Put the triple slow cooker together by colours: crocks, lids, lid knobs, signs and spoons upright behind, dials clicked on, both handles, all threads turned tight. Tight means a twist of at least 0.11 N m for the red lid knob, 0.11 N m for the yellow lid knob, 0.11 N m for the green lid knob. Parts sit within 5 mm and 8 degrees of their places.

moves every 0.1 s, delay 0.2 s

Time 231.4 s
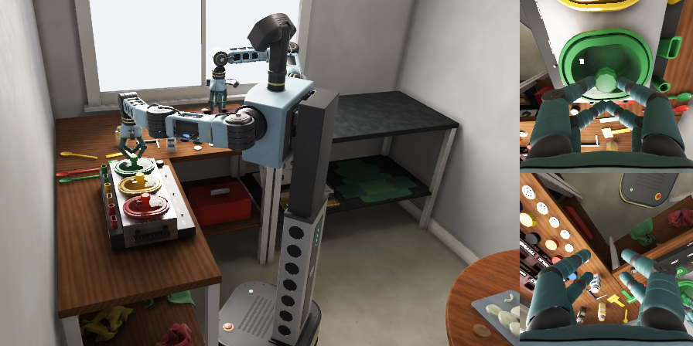C529 R465687719500600500480500402040t519472631i519528631m481528631r481472631e539630740 L386716655500600500402500480024t518519630i519479631m481495625r481505625e429652591

L512501492500576500500t500468483i500548466m500529477r500471477
L510501490500576500500
L508501488500576500500
L506501487501576500500
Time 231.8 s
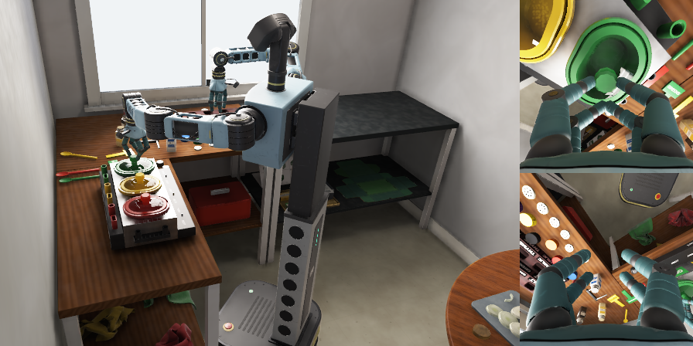C529 R465687719500600500480500402040t519472631i519528631m481528631r481472631e539630740 L391716654501600500426501568024t518519630i519479631m481495625r481505625e428652587

L503501486501576500500
L501501485500576500500
L498502486500576500500
L495502486500576500500
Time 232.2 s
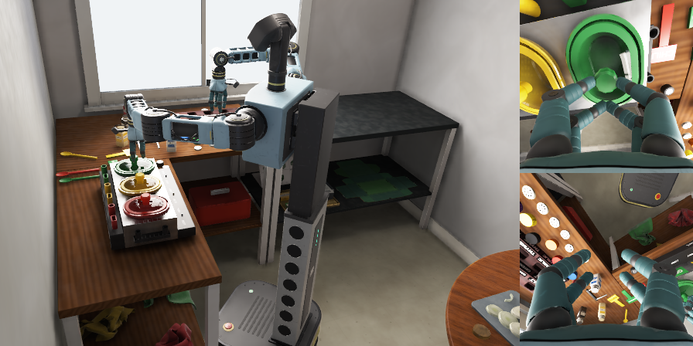C529 R465686719500600500480500402040t519472631i519528631m481528631r481472631e539630740 L392716650500600500502500600024t518519630i519479631m481495625r481505625e426651582

L493502488500576499500
L491502489500576499500
L490502492500576499500
L488502494500576500500
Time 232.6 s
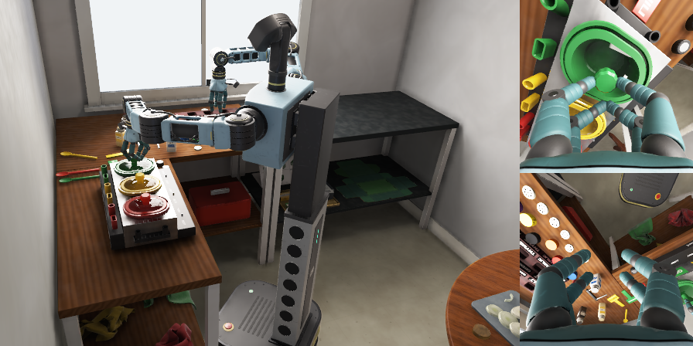C529 R465686719500600500480500402040t519472631i519528631m481528631r481472631e539630740 L391716647500600499569501573024t518519630i519479631m481495625r481505625e426651579

L488502496500576500500
L488502499500576500500
L489502501500569500500
L491502502499558500500
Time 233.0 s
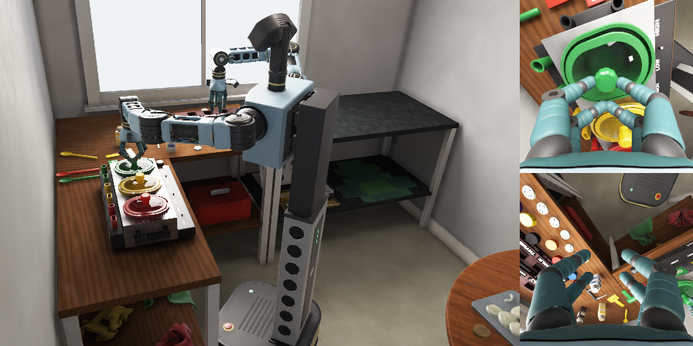C529 R465686719500600500480500402040t519472631i519528631m481528631r481472631e539630740 L387716645499600500600501497024t518519630i519479631m481495625r481505625e426651579

L494502502499542500500
hold
hold
hold
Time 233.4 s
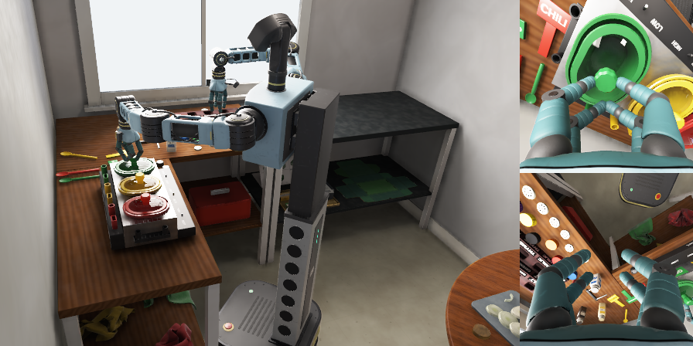C529 R465686719500600500480500402040t519472631i519528631m481528631r481472631e539630740 L385716646499600500580501440024t518519630i519479631m481495625r481505625e426652582

L500502498500501500500
hold
hold
Lt500475489i500539477m500523484r500477484
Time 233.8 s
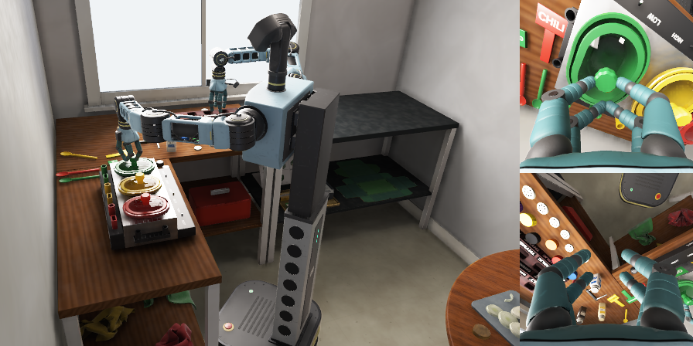C529 R465686719500600500480500402040t519472631i519528631m481528631r481472631e539630740 L384716646499600501576501435024t518519630i519479631m481495625r481505625e426652582

Lt500491497i500515495m500509496r500491496
Lt500501500i500499500m500499500r500501500
Lt500503500i500497500m500497500r500503500
Lt500504500i500495500m500495500r500505500
Lt500509501i500492500m500485503r500515503
Lt500509501i500494500m500483504r500517504
Lt500504501i500497500m500484504r500516504
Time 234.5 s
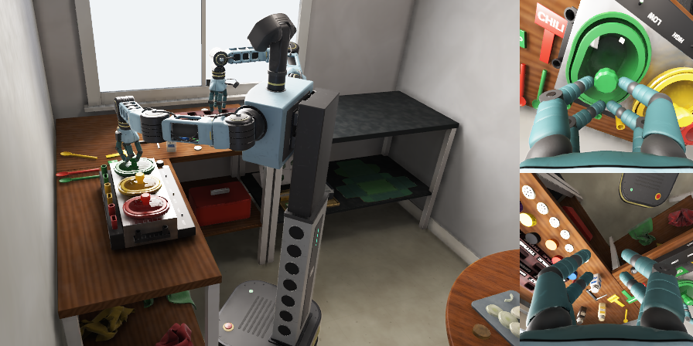C529 R465687719500600500480500402040t519472631i519528631m481528631r481472631e539630740 L384717646500600500576500435034t518525630i519474631m481489627r481511627e426652582

Lm500489502r500511502
Lm500494501r500506501
L501499498500498500500
L502498498500488500500m500498501r500502501
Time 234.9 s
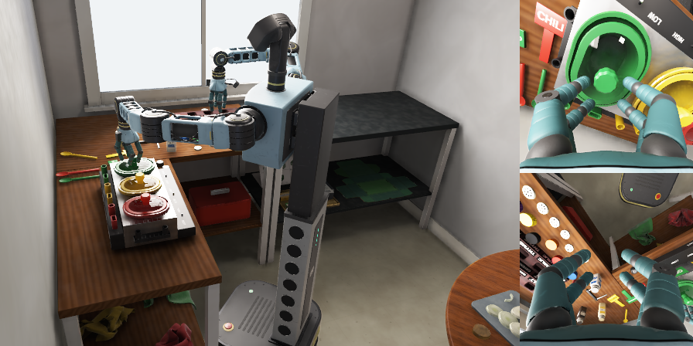C529 R465686719500600500480500402040t519472631i519528631m481528631r481472631e539630740 L384717646499600500576500435042t518529631i519471631m481474630r481526630e426652582

L504496497500475500500
L507496495500457500500
L510497495500441500500
L512499496500431500500
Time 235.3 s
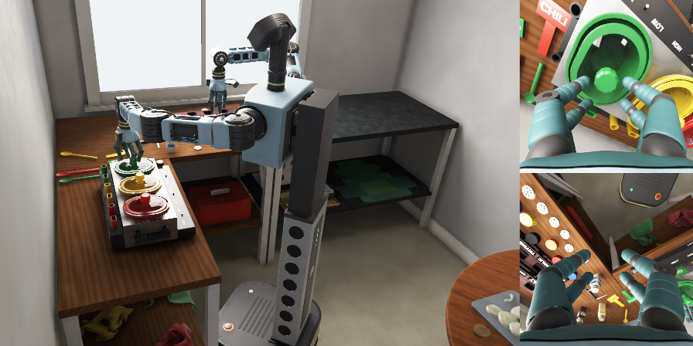C529 R465687719500600500480500402040t519472631i519528631m481528631r481472631e539630740 L385716646500600500589500454042t518529631i519471631m481472631r481528631e426652581

L513499498500426500500
L512500500500425500500
L512500503501424500500e499497502
L511500505501424500500e500497504
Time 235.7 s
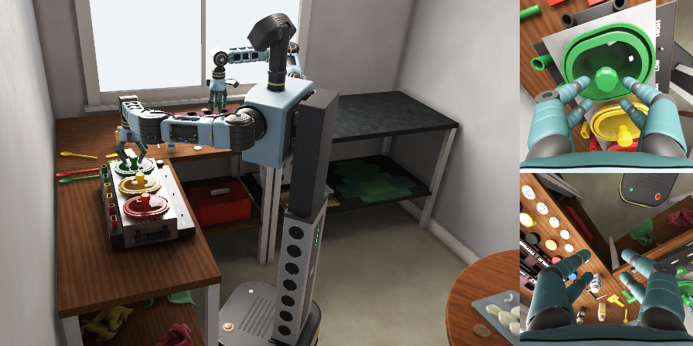C529 R465686719500600500480500402040t519472631i519528631m481528631r481472631e539630740 L389716645500600499595500530042t518529631i519471631m481472631r481528631e425651579

L509499507501424500500
L507499509500424500500
L505499510500425500500
L503500510500425500500
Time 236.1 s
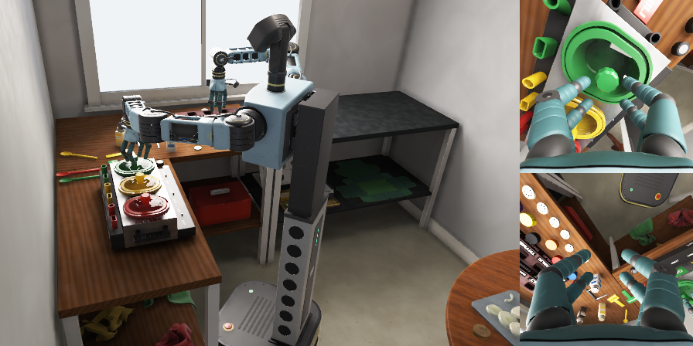C529 R465686719500600500480500402040t519472631i519528631m481528631r481472631e539630740 L391716648500600500541500591042t518529631i519471631m481472631r481528631e426651580

L501499510500425500500
L498500510500424500500
L496499509500424500500
L493499508500424500500
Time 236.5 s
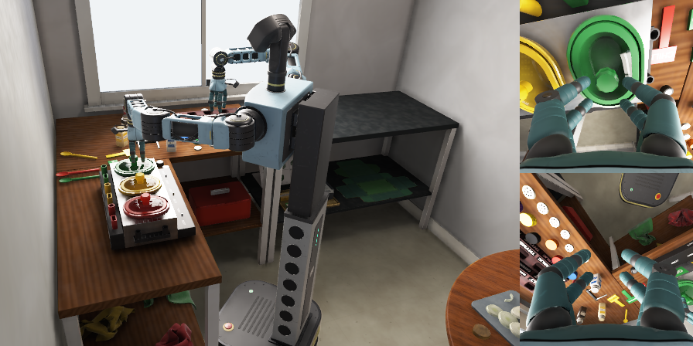C529 R465687719500600500480500402040t519472631i519528631m481528631r481472631e539630740 L391716652501600500459501591042t518529631i519471631m481472631r481528631e427651584

L492499506500424500500
L490499503500424501500
L489500501500425501500
L489499499500425501500
